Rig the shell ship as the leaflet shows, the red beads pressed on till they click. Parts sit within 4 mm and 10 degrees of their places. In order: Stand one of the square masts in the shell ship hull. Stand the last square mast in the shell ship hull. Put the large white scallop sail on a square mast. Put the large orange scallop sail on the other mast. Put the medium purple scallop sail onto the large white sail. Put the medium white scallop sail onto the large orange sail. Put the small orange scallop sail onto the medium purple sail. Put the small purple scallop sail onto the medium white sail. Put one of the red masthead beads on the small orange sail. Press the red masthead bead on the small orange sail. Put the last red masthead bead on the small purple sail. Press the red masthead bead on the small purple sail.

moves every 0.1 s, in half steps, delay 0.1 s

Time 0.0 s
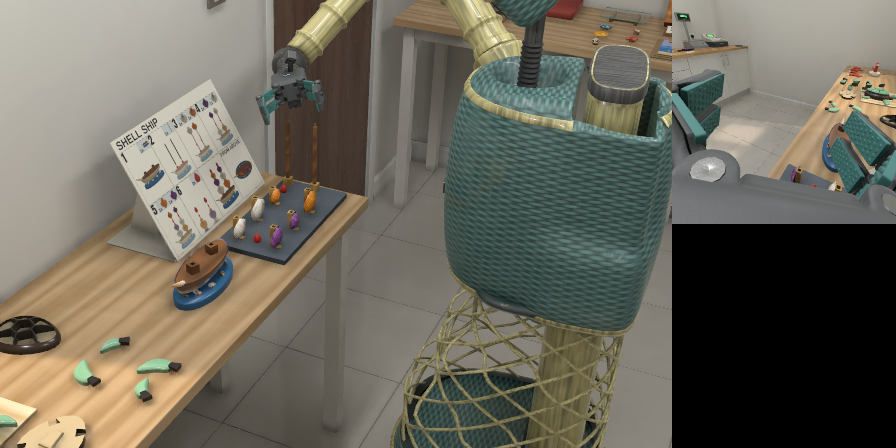C531 R479711732507508401404527496112e557638846

hold
R500496500
R500486500e500486500
R501470498e500470500
R500458497e500458500
R500450497e504454498
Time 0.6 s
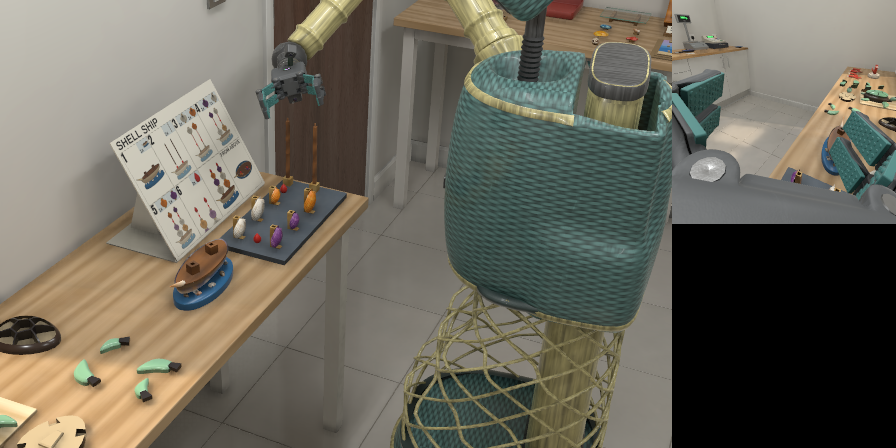C531 R479705732507507400404527496112e557633846

R500452500e503456500
R500456500e502458501
R500460500e500460500
R500460500e500460500
R501458498e500458500
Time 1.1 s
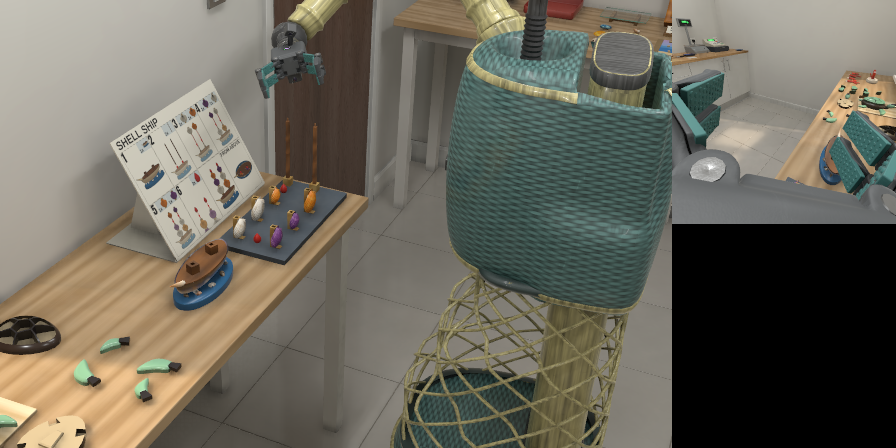C531 R479691733507507400404527496112e558621846

R501458498e500458500
R498460499e500460500
R498462499e497462500
R500464500e497460500
R501468498e494462501
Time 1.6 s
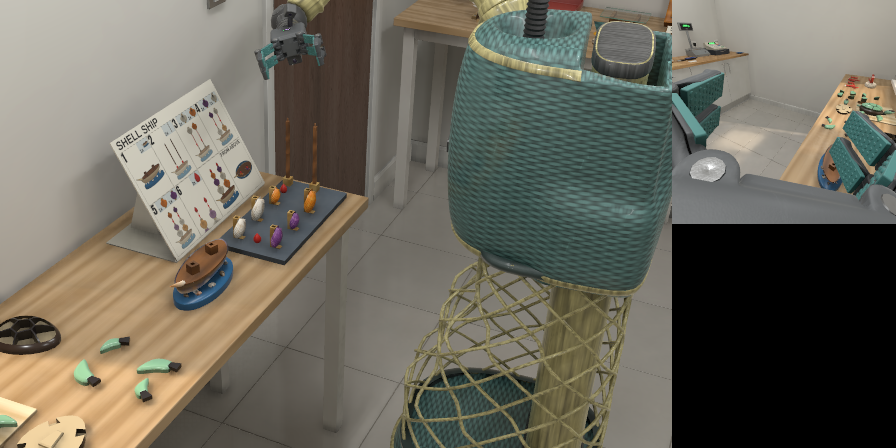C531 R479682733507507400404527496112e558610846

R501480498e494474501
Re497492500
hold
hold
hold
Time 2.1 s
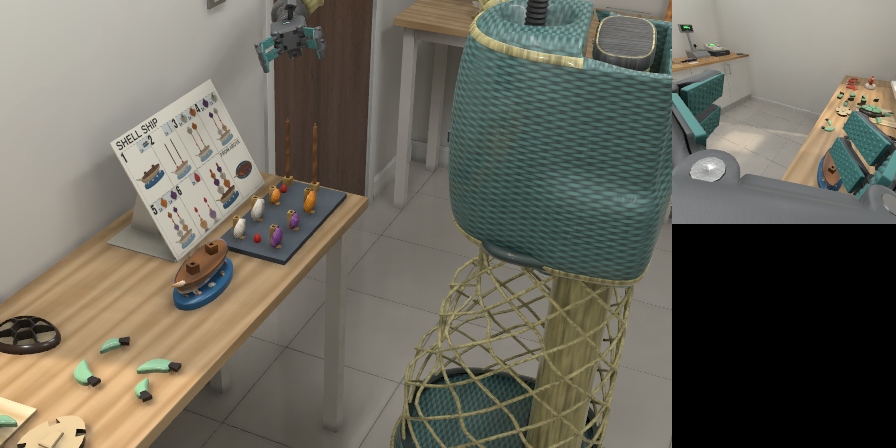C531 R479679733507507400404527496112e557607846

hold
B500500501
B500500505
B500500511
B500500517
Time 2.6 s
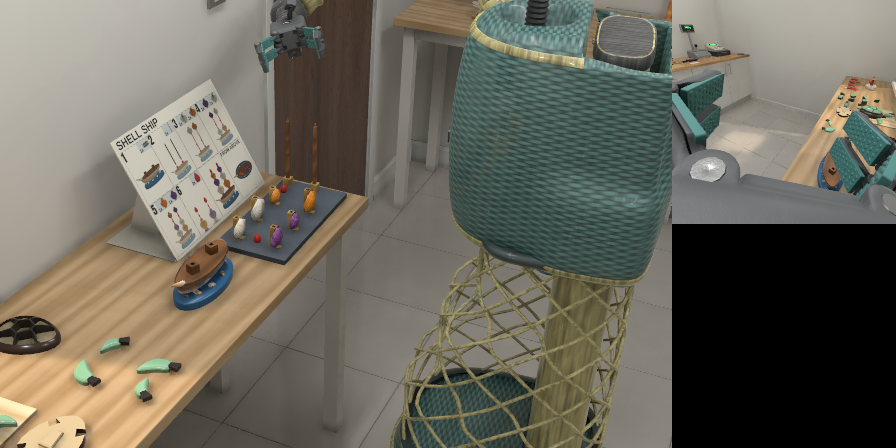C531 R478679731508507401404527494112e555607845

B500500524
R500498497 B500500530
B500500536
R500500497 B500500542
B500500548
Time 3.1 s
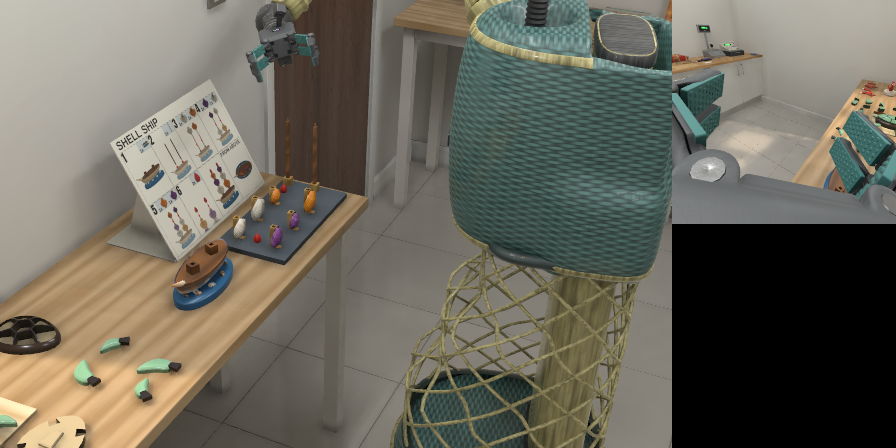C531 R476679713520507402405527483112e538607836

B500500553
R500498497 B500500558
B500500562
R500500497 B500500566
B500500570
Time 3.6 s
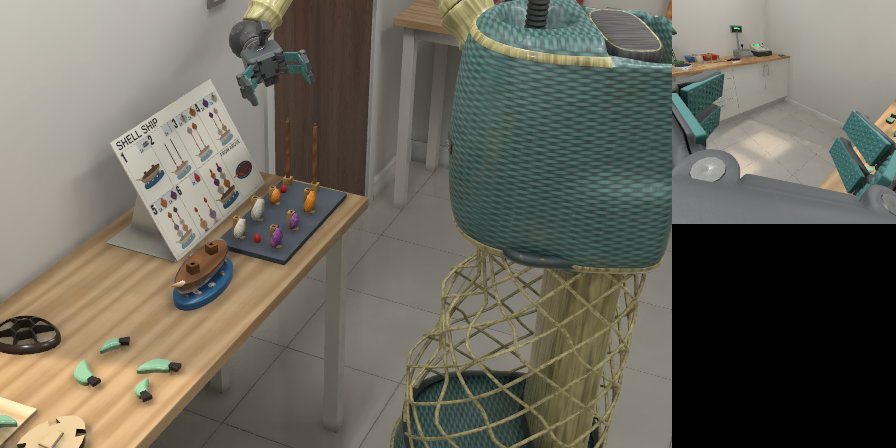C531 R477679682542507409412527462112e510607815

B500500573
B500500577
B500500580
B500500581
B500500583
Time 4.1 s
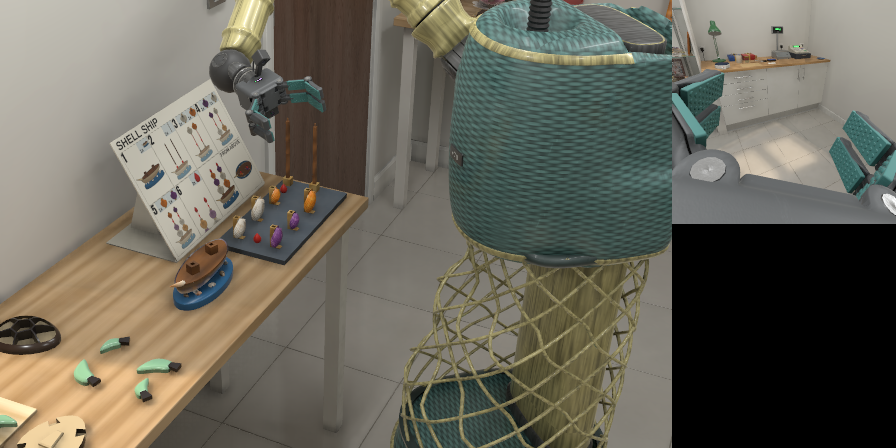C531 R489679643566508425426527438112e482607780

B500500585
R503500497 B500500584
B500500584
B500500585
B500500583
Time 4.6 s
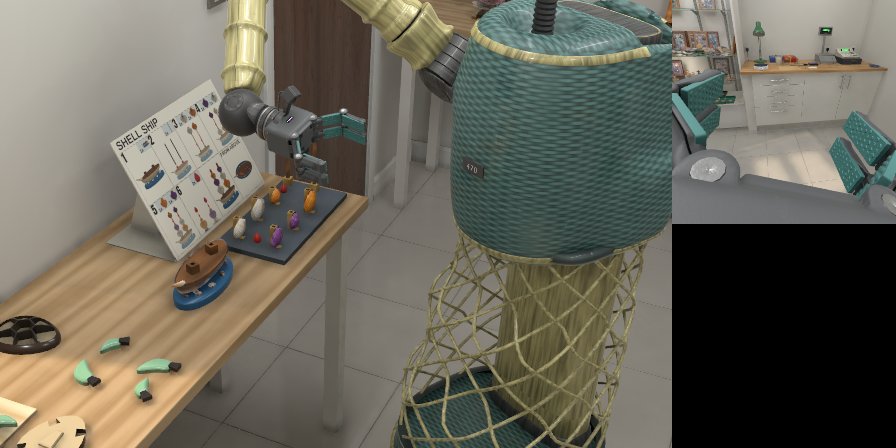C531 R518679602588507453453527416112e464607733

B500500581
B500500580
B500500579
B500500576
B500500572
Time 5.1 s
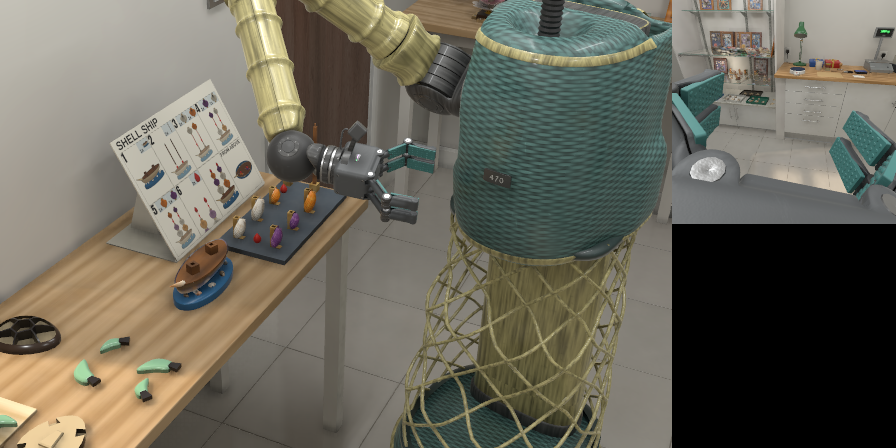C531 R548679580597508478477527407112e462607687

B500500568
R499498502 B500500564
B500500559
B500500555
B500500550
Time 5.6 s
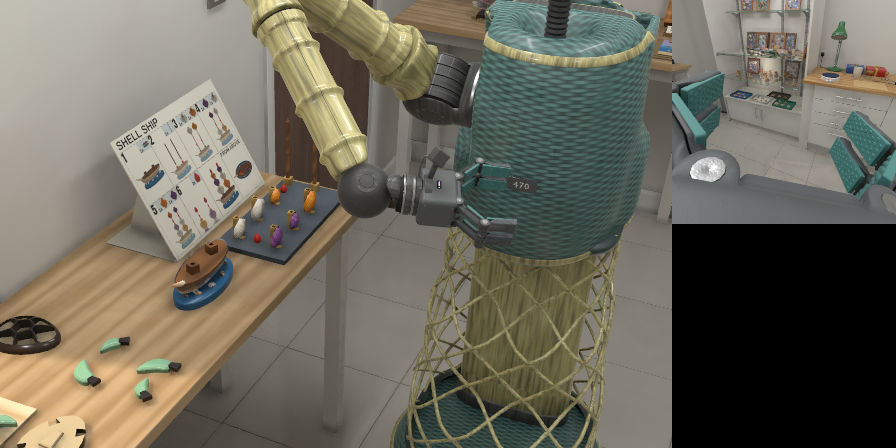C531 R579679567600508502499527404112e470607651

B500500544
B500500538
R499500502 B500500533
B500500526
B500500520
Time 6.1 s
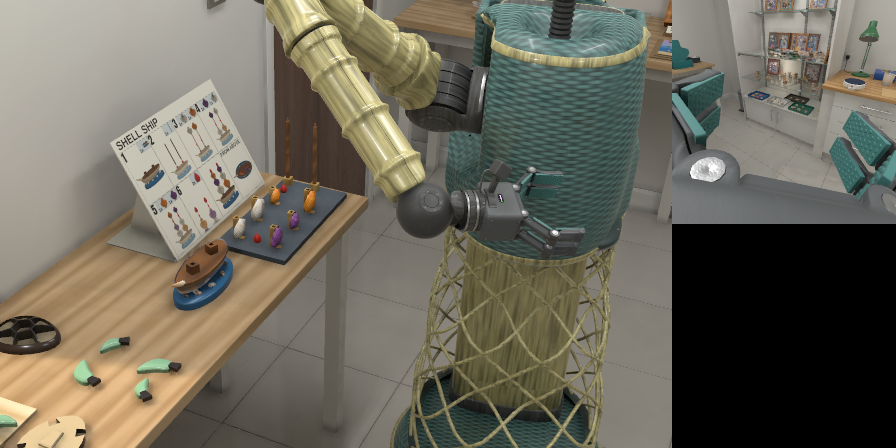C531 R599679563598508516513527405112e478607632

B500500514
R499500502 B500500507
B502500502
B509500500
B519500500
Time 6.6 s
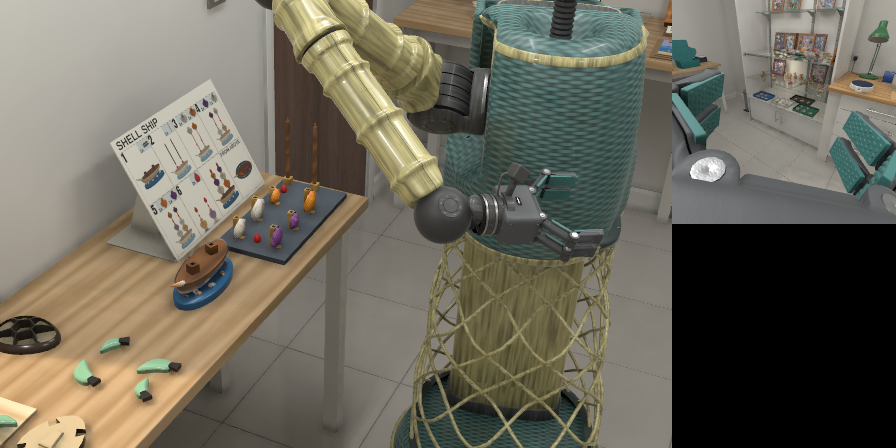C531 R601679561598508518515527405112e479607627

B530500500
R499502494 B539500500
B546500500
B553500500
B559500501
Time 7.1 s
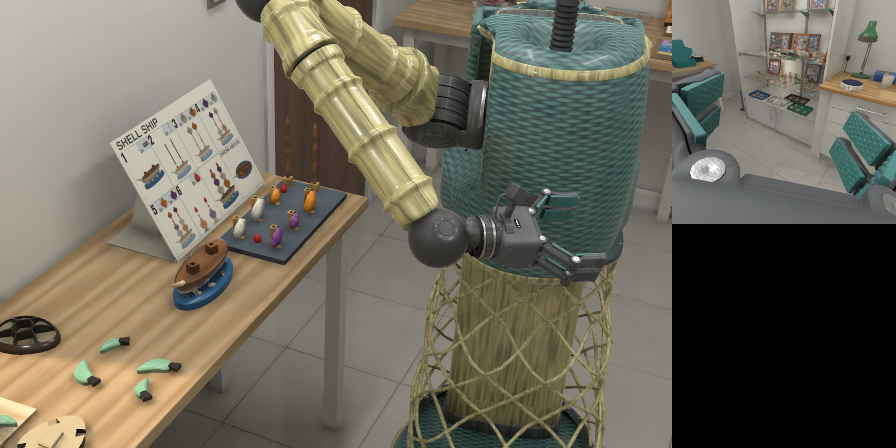C531 R597679540598508518515527405112e475607605

B564500501
B567500501
B567500501
B566500501
B564500501
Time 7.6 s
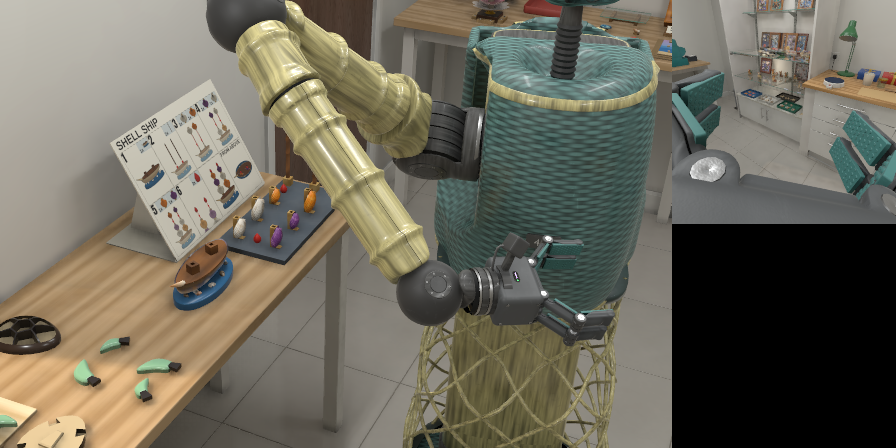C531 R590679501598508518516527405112e469607569

B559500501
B554500501
B547500501
B539500501
B530500501
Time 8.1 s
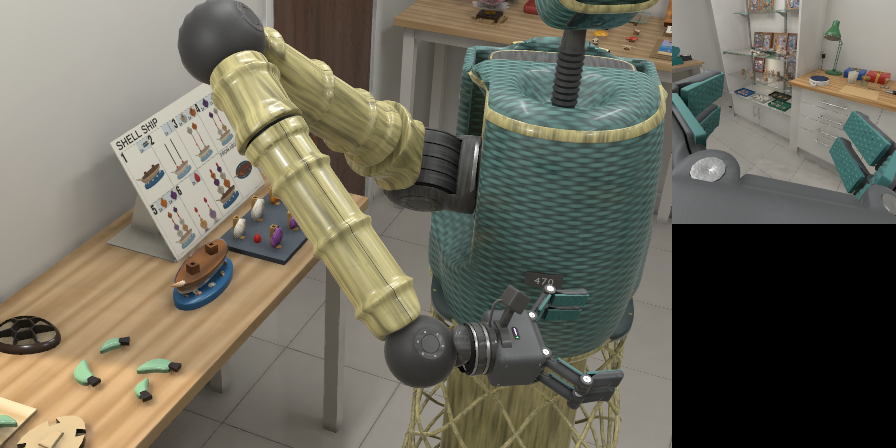C531 R586679477598507519516527405112e464607542

B520500500
B510500500
B503500498
B500500494
B499500487
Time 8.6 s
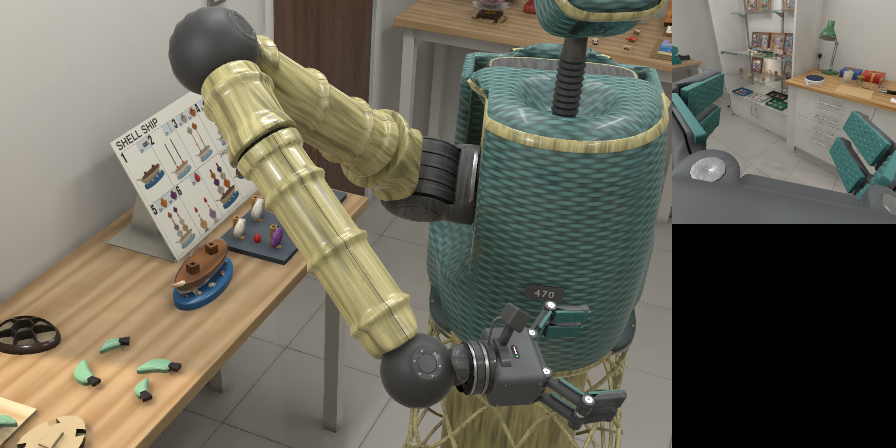C531 R584679472598508518515527405112e463607537

B499500481
B500500475
B500500469
R500500500 B500500463
B500500458
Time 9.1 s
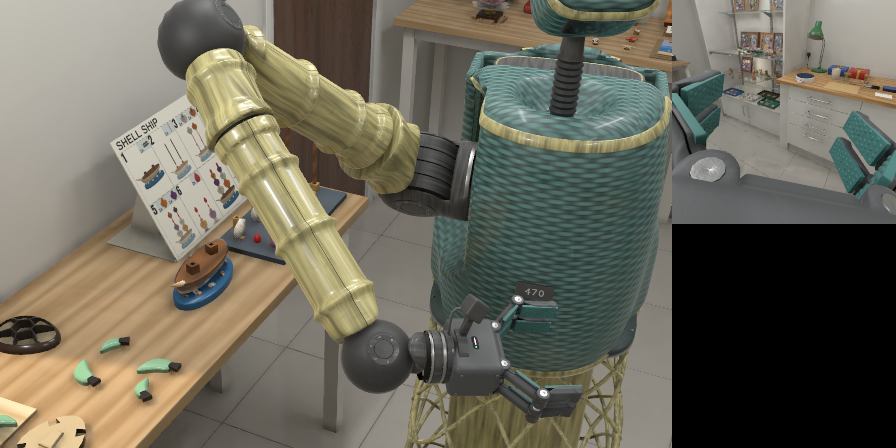C531 R570679474599507508506527404112e456607551

B500500453
B499500448
R500500500 B499500443
B500500439
B500500434
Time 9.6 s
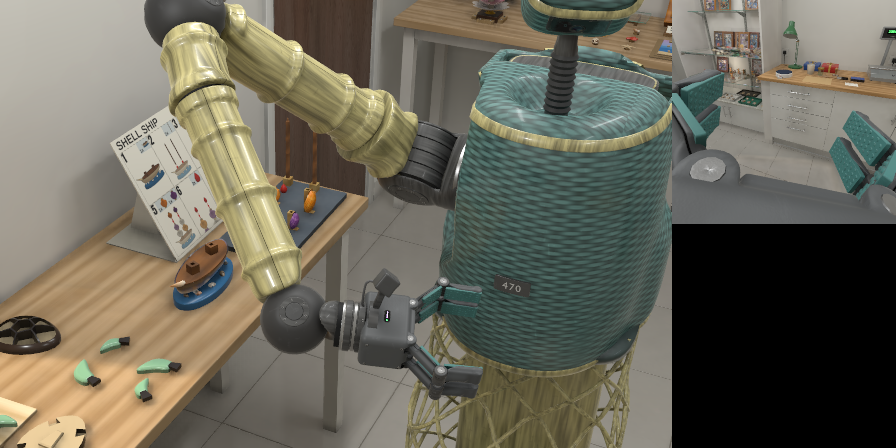C531 R543679483599507488486527405112e447607581

R500500500 B500500431
B500500428
R502498501 B500500424
B500500422
B500500420
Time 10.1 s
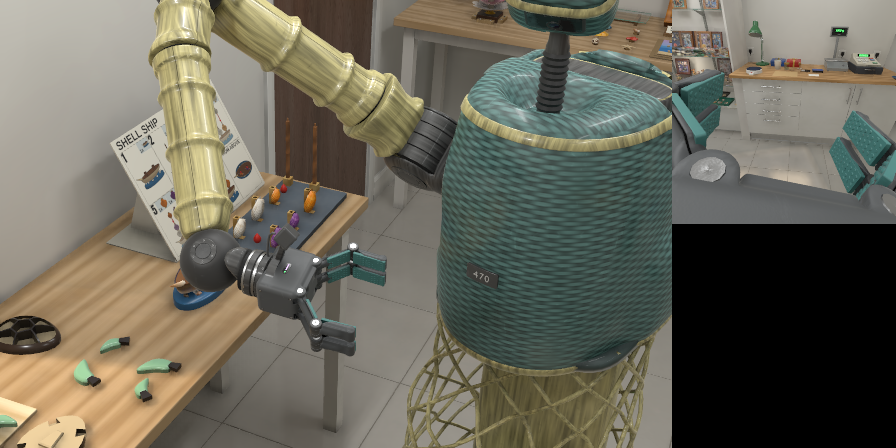C531 R510679503592507461461527412112e444607625

B500500417
B500500416
B500500414
B500500415
B500500415
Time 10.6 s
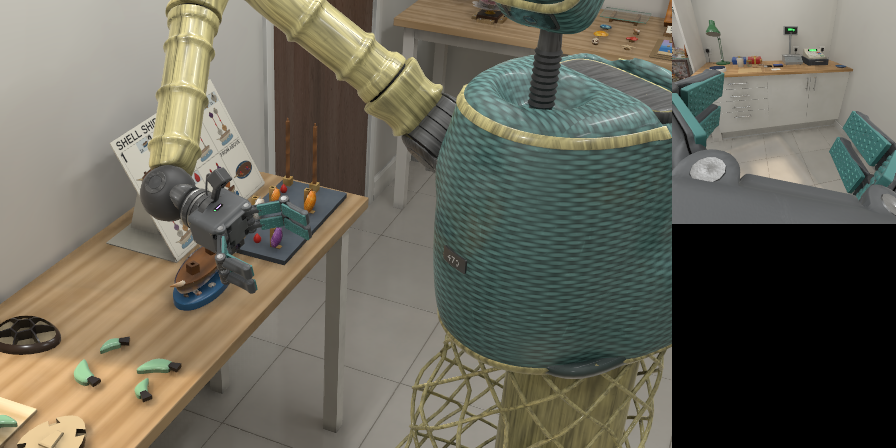C531 R480679537575507434435527429112e456607672

B500500415
B500500415
B500500417
B500500419
B500500422
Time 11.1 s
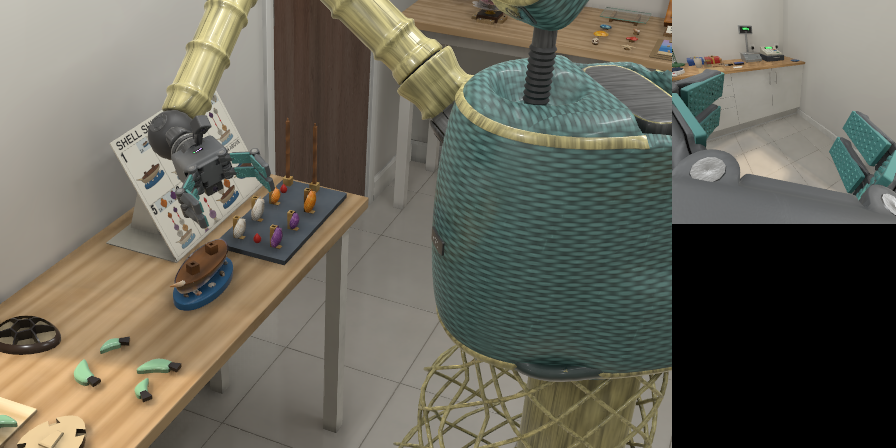C531 R463679578550507414416527453112e483607714

B500500424
B500500426
B500500430
B500500432
B500500437
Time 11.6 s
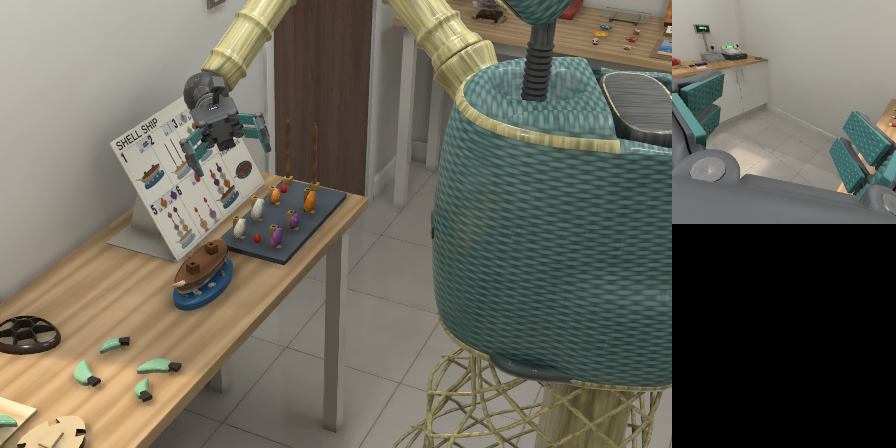C531 R459679616525507403406527478112e515607742

B500500441
R500500497 B500500446
B500500451
R500500497 B500500456
B500500461
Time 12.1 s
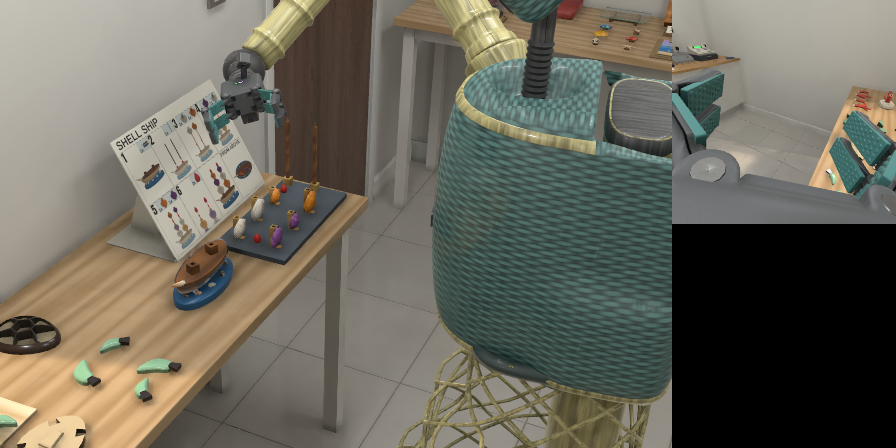C531 R462679644505507400404527497112e543607756

B500500468
B500500473
B500500479
R500500497 B500500485
R498500496 B500500490
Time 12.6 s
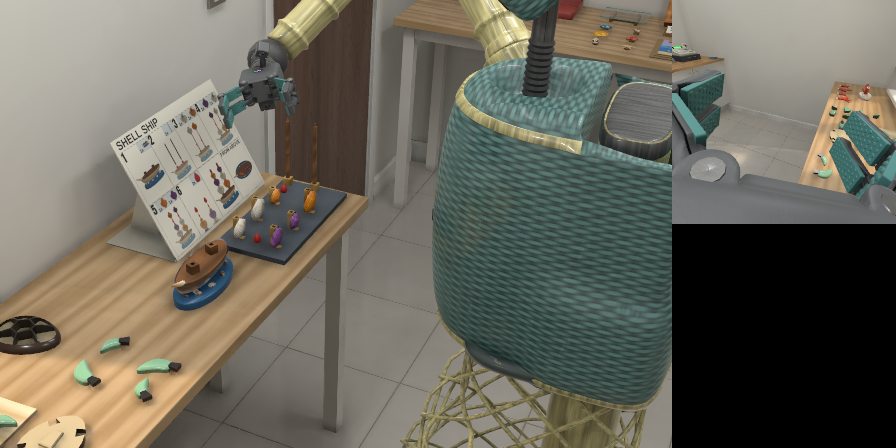C531 R466679656496507400404527506112e556607760

hold
hold
hold
hold
R496500502500502500500
R491502508502506501500
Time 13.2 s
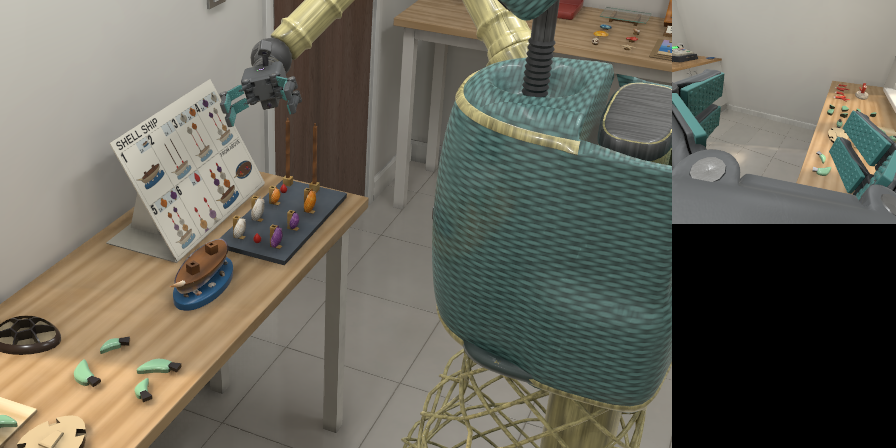C531 R466679657495507400404527507112e557607761

R484504513504512501500
R479504519504516501500
R474504525504520501500e524504515
R469506534507524501500e530506520
R465508543510528500500e535506521
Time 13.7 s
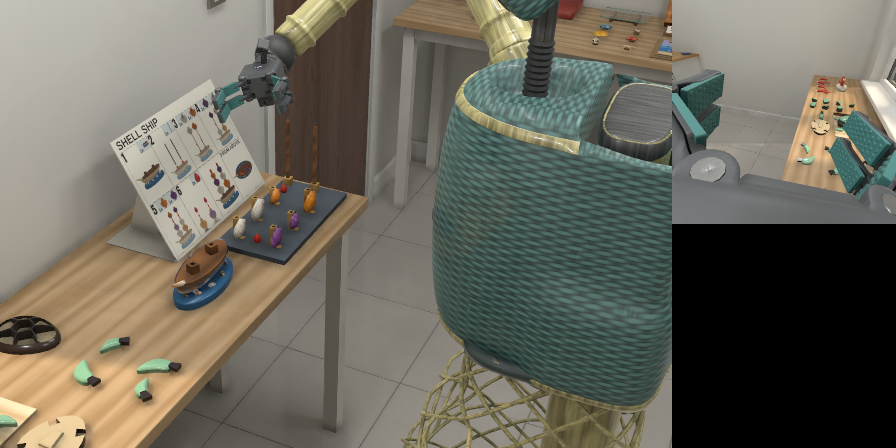C531 R459681665476513404407525526112e562608764

R463510552510532500500
R461512561510536498500
R460516571511540496500e546508522
R461518579514542496500e550514528
R465520590515544494500
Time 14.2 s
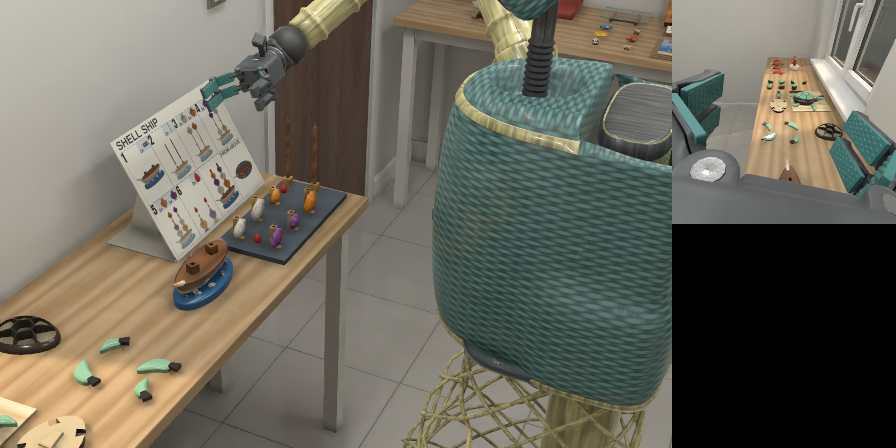C531 R449685681448522417420523556112e574610770

R472524598513544493500
R479528604513544490500
R490532610514546486500
R499538615514546483500
R509542616514546480500
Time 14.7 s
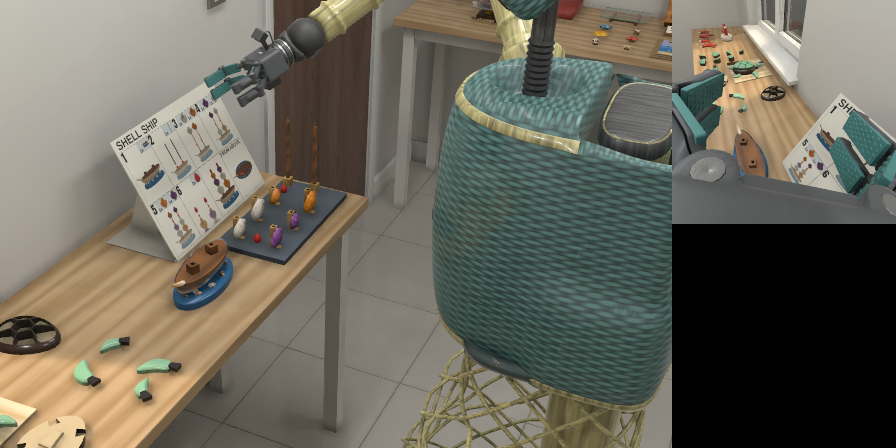C531 R444693711423537448453521585112e589615777

R520546614513544477500
R532548613512542476500
R544550608511540473500e558536524
R553554600511538470500e557540525
R562556592510536469500e553536520
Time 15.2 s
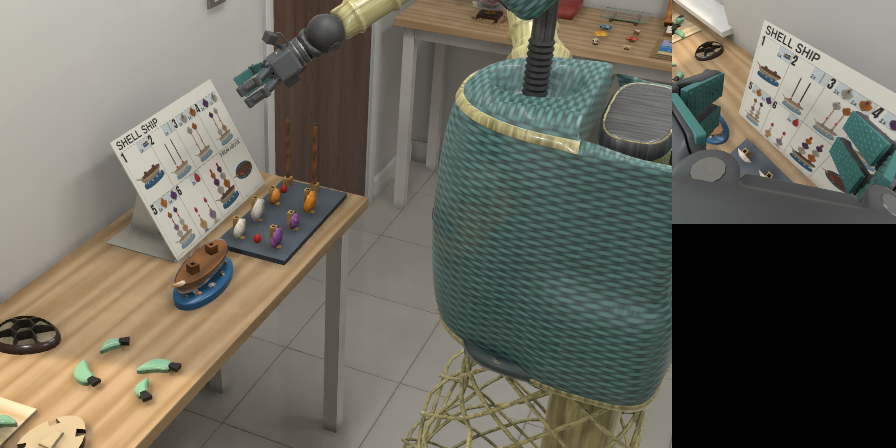C531 R454706741421559483492517598112e604623783

R568556584508534468500e549534516
R574554571505530468500e545532514
R576550559505526468500e542530511
R576550549502522468500e538530510
R575546541502520468500e534528509
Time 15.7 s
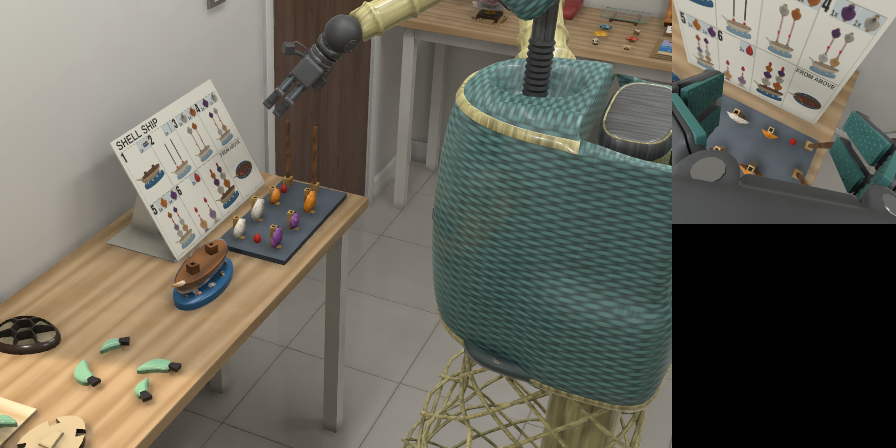C531 R474721760440580505522511597112e617634788

R573540531501518470500e529526508
R568534524501514473500e525524507
R563530518500512474500e522520505
R558526514499510476500e517518504
R549522509498508480500e513518503
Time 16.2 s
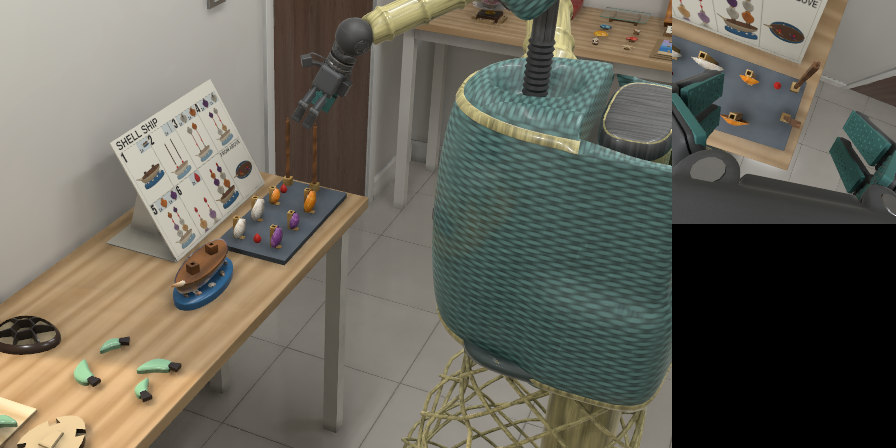C531 R493731767463592511536503593112e625641790

R539516506500506484500e512508502
R532512502500504487500e507508501
R522508502500504490500e506506502
R513504500
R504502498500500497500
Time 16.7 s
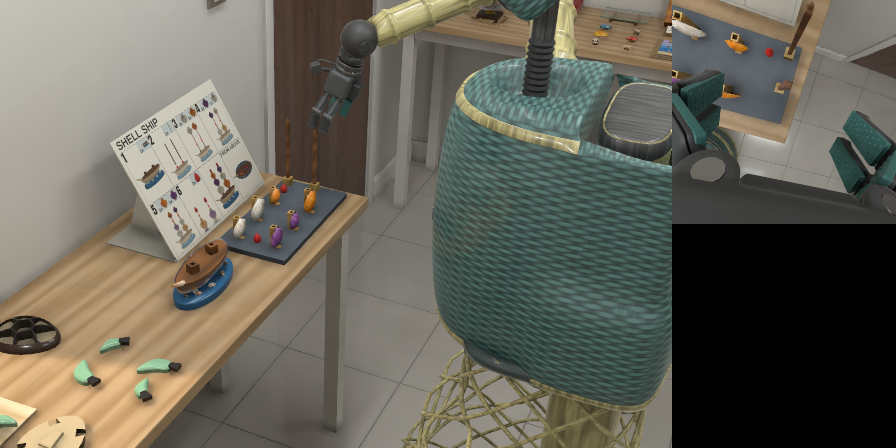C531 R500733768471595512540500592112e628644790

hold
R498498499
hold
hold
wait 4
R491514498500500500460
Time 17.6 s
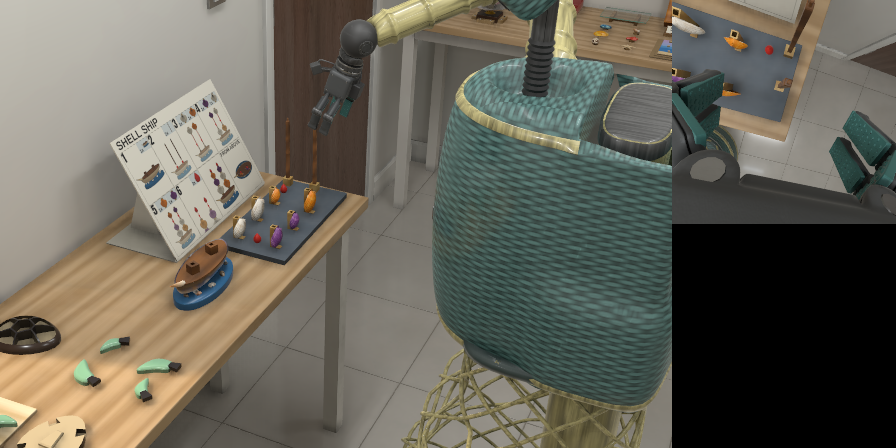C531 R500733768472595512539500592112e628644790

R483532499500500500460
R480548502500500500460
R482556506500500500460
R484560507500500500472
R482558506
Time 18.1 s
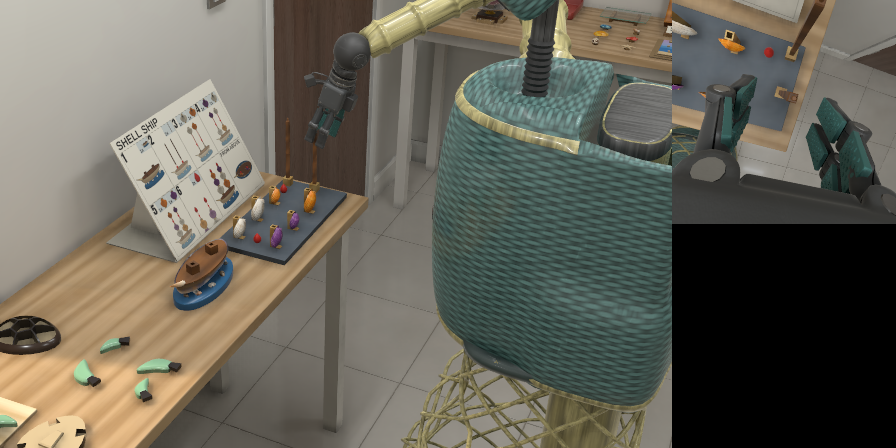C531 R495745769472595512539500592045e617642791

R483550505
R487540503
R492530504
R493522502
R497512500
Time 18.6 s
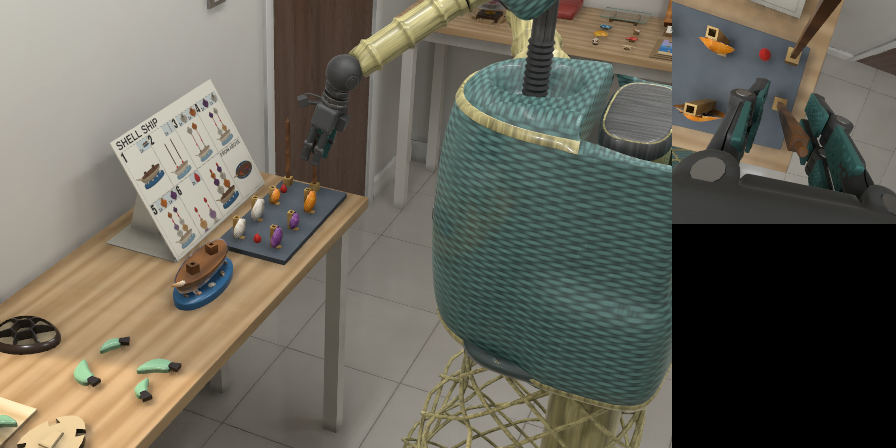C531 R492757770472595512540500592040e609643792

hold
R501500498
hold
hold
R500498500
R502498501500500500460
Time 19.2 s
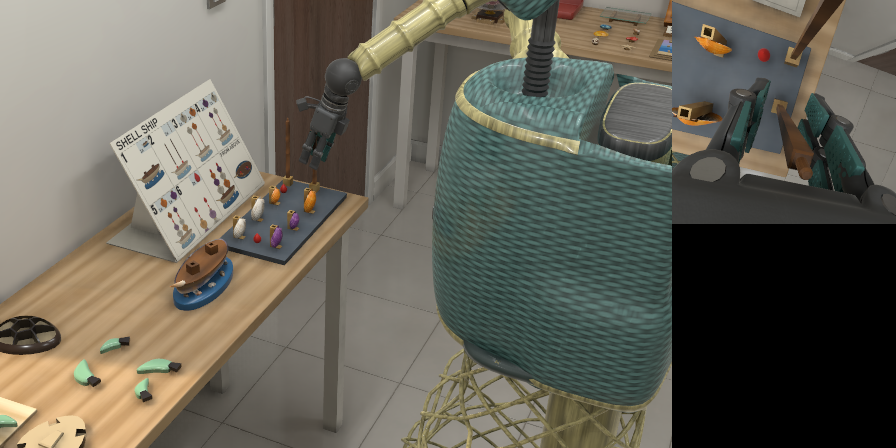C531 R491758770472595512540500592040e609644792

hold
hold
hold
hold
hold
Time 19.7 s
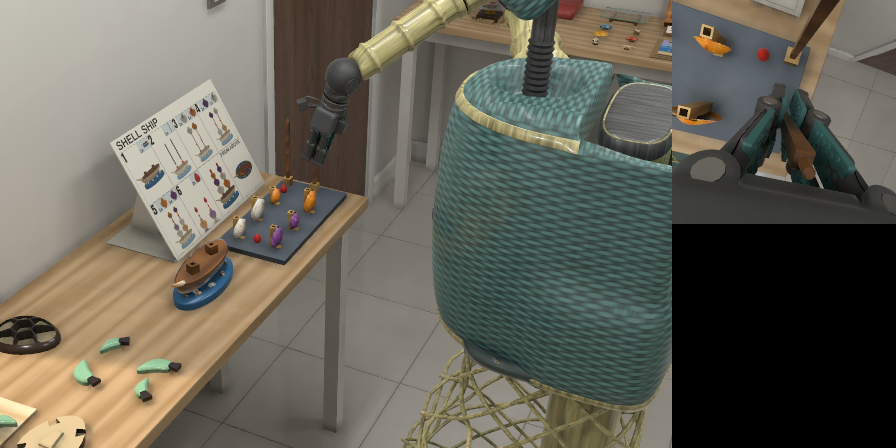C531 R492758771472595512540500592007e609644792

R498496499
R498482499
R498466499
R500454497501502498500
R496450492501504498500
R484448472501506496500
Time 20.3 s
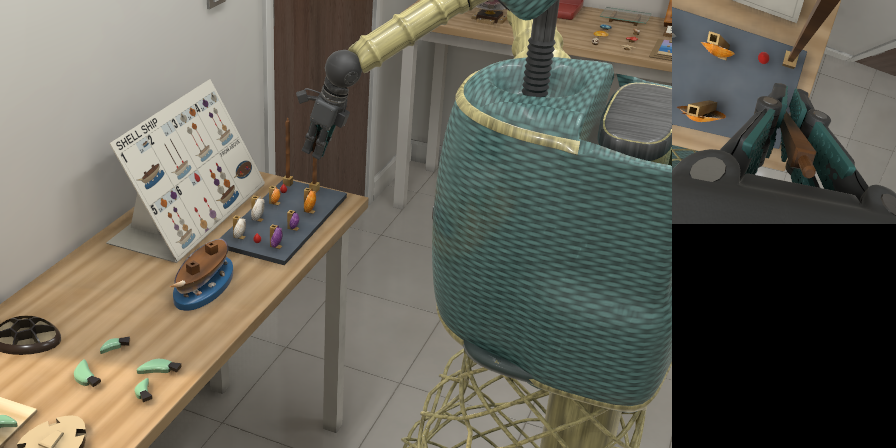C531 R492750770472595513540500591007e611640791

R470448448502506494500
R460454426502506494500
R454464414501506496500e413444471
R452474410501508496500e406450467
R451480408501508496500
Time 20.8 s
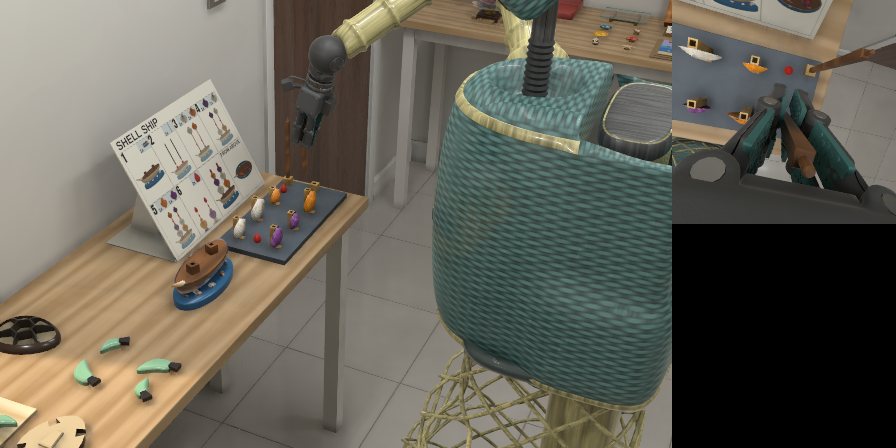C531 R482738753478596516546496589007e591625783

R452484407500506497500
R451484406498504496500
R452486407498504496500
R449488407500504497500
R449490407501504498500
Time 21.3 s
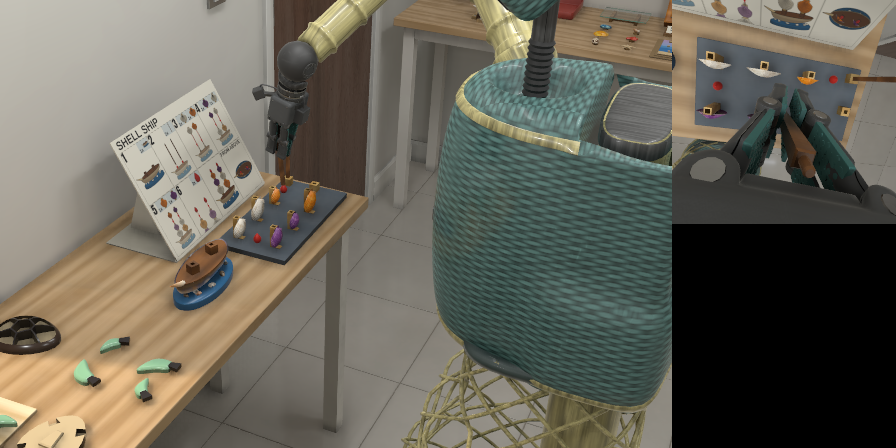C531 R469734728483597518551493586007e564614769

R451490406500504497500
R452492407500506497500
R452492410500506497500
R454492408500504497500
R451490408500504497500
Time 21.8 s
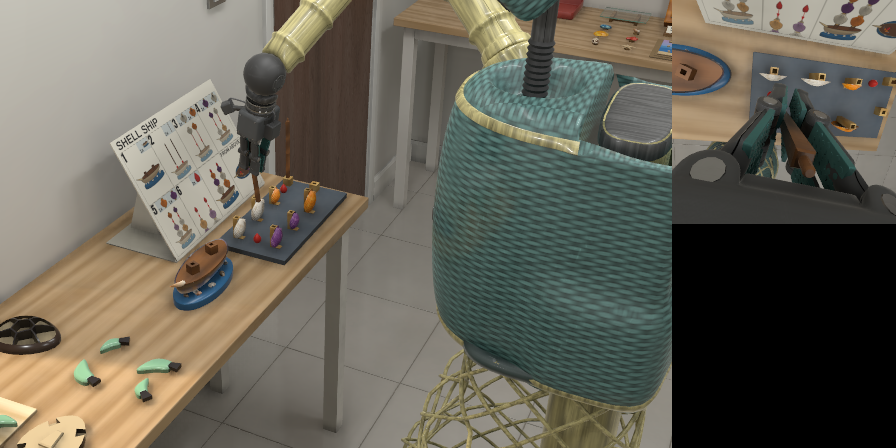C531 R456732702487597519555491583007e541608751

R451492408501506496500
R452494407501506496500
R452494407501508496500
R452494407501508496500
R451496408501508496500
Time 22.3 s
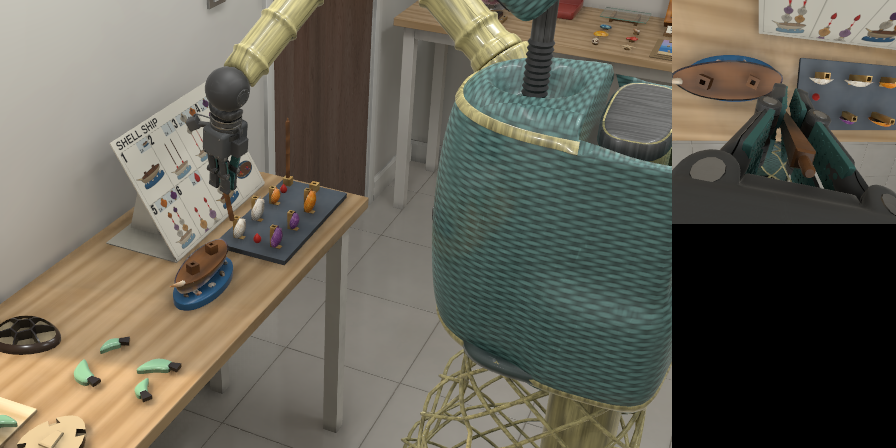C531 R443730677492597521559487579007e521608730

R451498408502510494500
R451502408501512493500
R454504411502514491500
R464512421502512491500
R473520434502510494500
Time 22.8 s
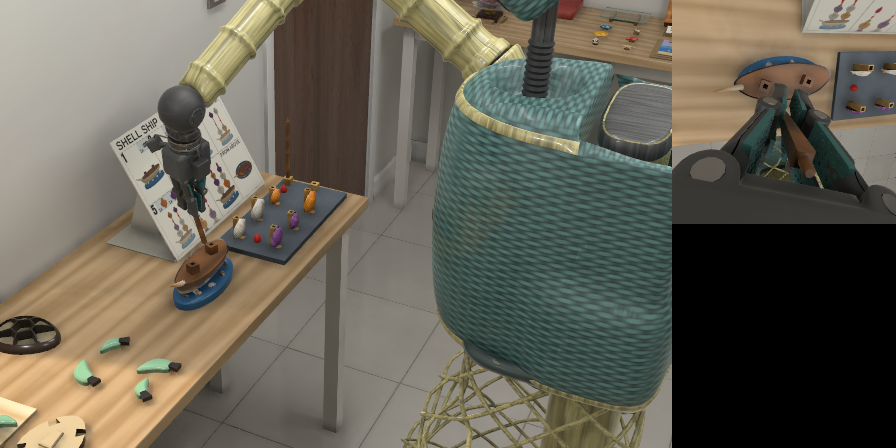C531 R430731652502597524566481572007e504615708

R489524457
R497524475
R503516490
R502506494
hold
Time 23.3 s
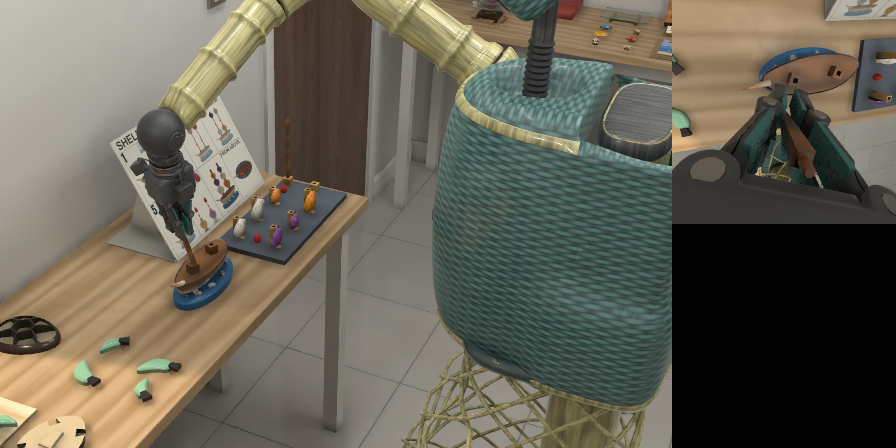C531 R428736643504597525568479570007e499618702

R500500500
R500500503
hold
R500500503
R500500503
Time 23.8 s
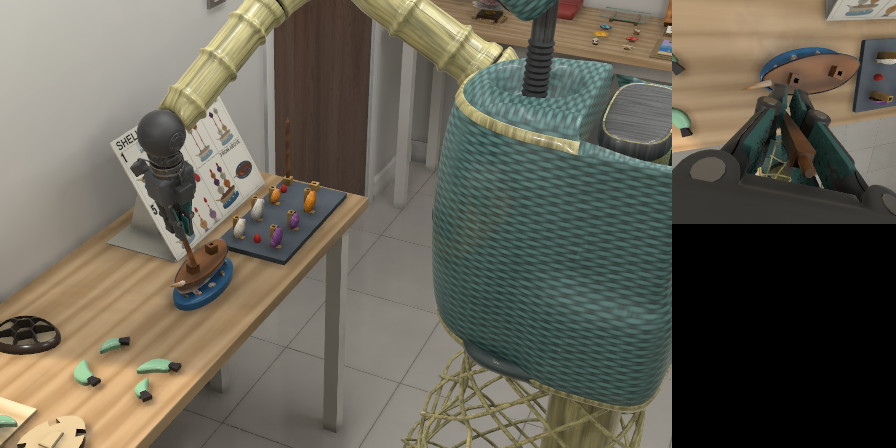C531 R428736643504597524568479570007e499618703

hold
hold
hold
R496500520
R492504542
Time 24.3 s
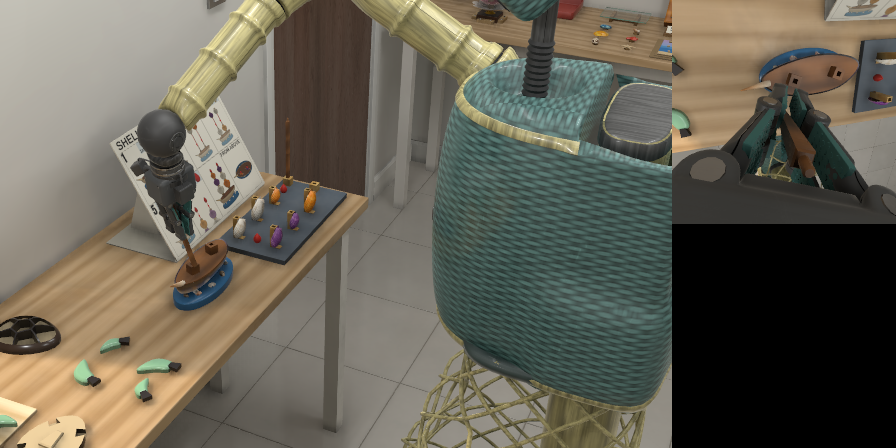C531 R428736645504597525568479570007e499618704

R489508548498500499500
R492512542497502497500
R492514532497500497500
R494514523497500497500
R496514515
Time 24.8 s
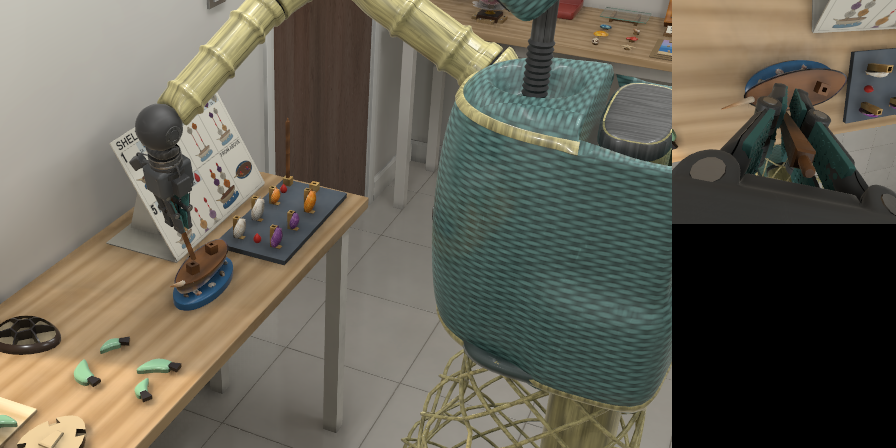C531 R425739655506597522568480570007e500622711

R498512506
R498508499
R500506497
R498504499
R497502500498500499500
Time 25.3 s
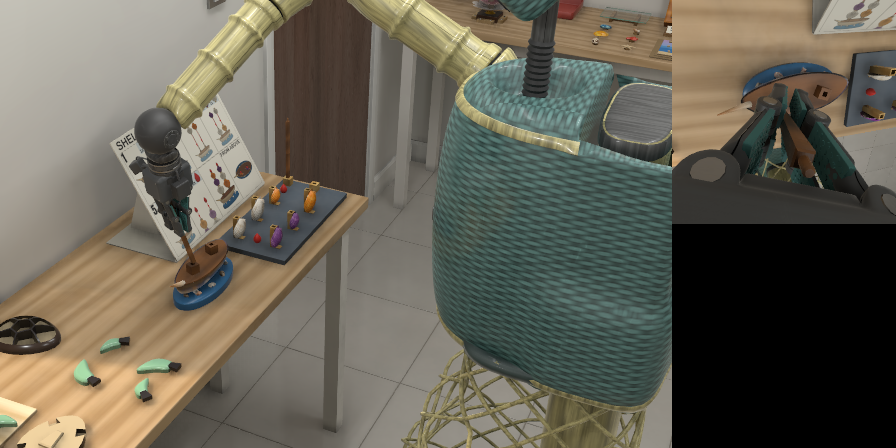C531 R425742656507597522568480570007e499624712

R496500499
R496500499
R496500499502500501500
R498500499502500504500
R506500499500500510500
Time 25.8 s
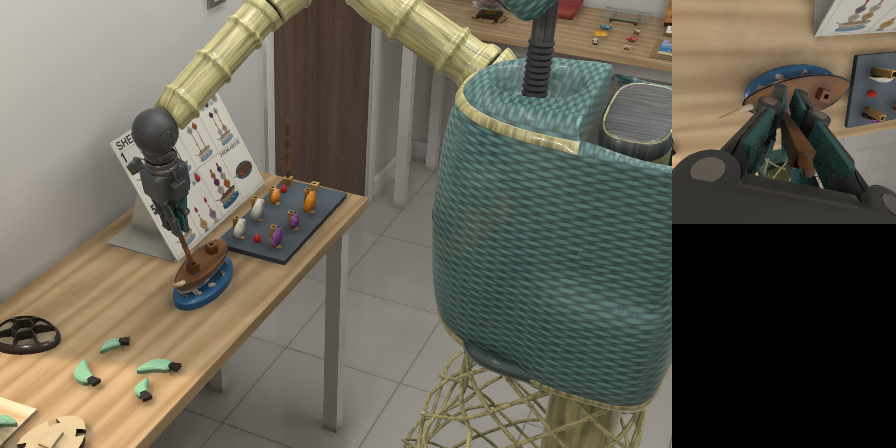C531 R424742656506597522568480570007e499624711

R513498500499500517500
R518498500501500521500
R521500499501500521500
R521502499499500520500
R521504499500500518500
